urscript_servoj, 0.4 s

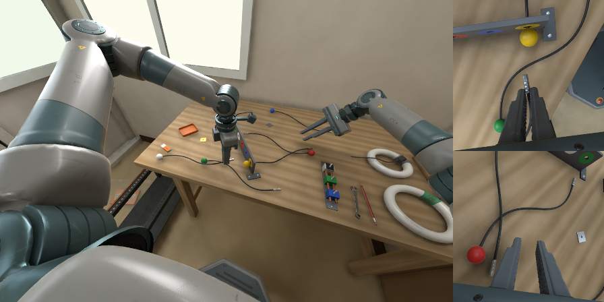R joints 81 22 -77 51 -70 75 -110, 792 -88 77, 0 60 -80, 72 56 42, 25. L joints 112 41 -119 124 -83 69 26, 494 197 82, -1 0 -100, -78 -62 1, 8. Torso joints 630. Camera 130 33 555, 63 28 -72, 40 -92 0
servoj([1.4083, 0.3868, -1.3478, 0.8941, -1.2151, 1.3084, -1.9259]) # right
rq_move(206) # right
servoj([1.9581, 0.7115, -2.0814, 2.1629, -1.4489, 1.2106, 0.4498]) # left
rq_move(240) # left
set_torso([0.630])

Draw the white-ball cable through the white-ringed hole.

servoj([1.3253, 0.3077, -1.2802, 0.9740, -1.1566, 1.1935, -1.9230]) # right
servoj([1.9040, 0.6357, -2.0862, 1.8196, -1.3740, 1.2084, 0.4816]) # left
rq_move(255) # left
set_torso([0.631])
